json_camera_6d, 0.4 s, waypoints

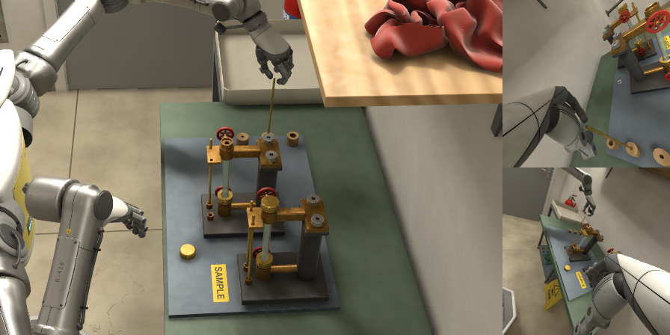R -279 144 1544, -5 73 68, 70 -46 55, 104, tips 9 -10 133, 25 112 135, 7 113 135, -11 113 131. L 62 -228 2060, 12 68 72, -71 -45 54, 7, tips 17 -34 122, 18 -68 124, 6 -47 80, -11 -43 71. Base. Camera 1472, 5 -73 -68
{"right": {"position": [-0.279, 0.144, 1.544], "rotation": [-0.712, -0.506, 0.487, 0.700, -0.461, 0.545], "gripper": 0.104, "thumb": [0.009, -0.010, 0.133], "index": [0.025, 0.112, 0.135], "middle": [0.007, 0.113, 0.135], "ring": [-0.011, 0.113, 0.131]}, "left": {"position": [0.062, -0.228, 2.060], "rotation": [-0.691, 0.578, -0.435, -0.714, -0.448, 0.538], "gripper": 0.007, "thumb": [0.017, -0.034, 0.122], "index": [0.018, -0.068, 0.124], "middle": [0.006, -0.047, 0.080], "ring": [-0.011, -0.043, 0.071]}, "base": [0.000, 0.000, 0.000]}

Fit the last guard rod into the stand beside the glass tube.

{"right": {"position": [-0.279, 0.145, 1.544], "rotation": [-0.712, -0.506, 0.487, 0.700, -0.461, 0.545], "gripper": 0.104, "thumb": [0.009, -0.010, 0.133], "index": [0.025, 0.112, 0.135], "middle": [0.007, 0.113, 0.135], "ring": [-0.011, 0.113, 0.131]}, "left": {"position": [0.062, -0.222, 2.065], "rotation": [-0.691, 0.578, -0.435, -0.714, -0.448, 0.539], "gripper": 0.006, "thumb": [0.017, -0.035, 0.122], "index": [0.018, -0.066, 0.124], "middle": [0.006, -0.047, 0.080], "ring": [-0.011, -0.043, 0.071]}, "base": [0.000, 0.000, 0.000]}
